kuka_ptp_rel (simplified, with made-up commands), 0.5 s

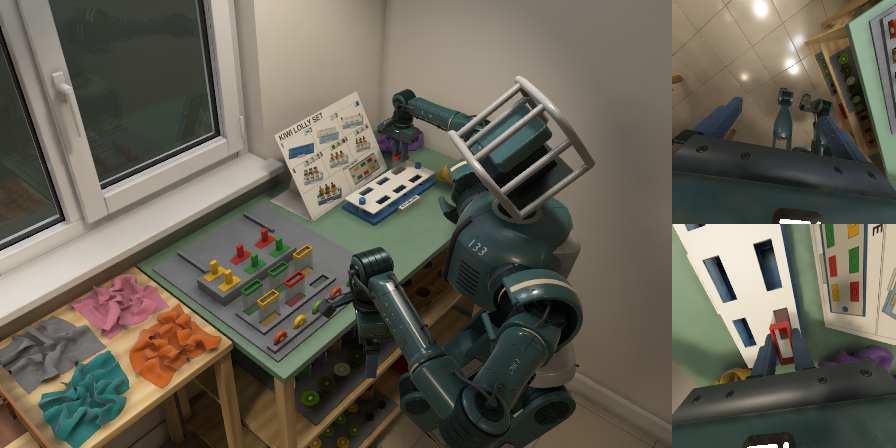R joints 97 113 -94 64 -94 91 -91, 133 -761 107, 0 0 -100, 68 -74 0, 21. L joints 105 54 -81 120 109 -104 69, 362 205 249, 0 0 -100, 0 -100 0, 110. Torso joints 369. Base. Camera 485 976 1136, -6 -80 -60, -100 7 0

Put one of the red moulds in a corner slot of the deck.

R: PTP_REL {A1 4.25, A2 0.17, A3 -5.33, A4 -0.29, A5 -0.89, A6 -2.02, A7 -0.13}
R: GRIP(0.0)
L: PTP_REL {A1 -0.35, A2 0.13, A3 -0.21, A4 0.29, A5 -0.40, A6 0.36, A7 0.01}
SET_torso({t1 3.3})
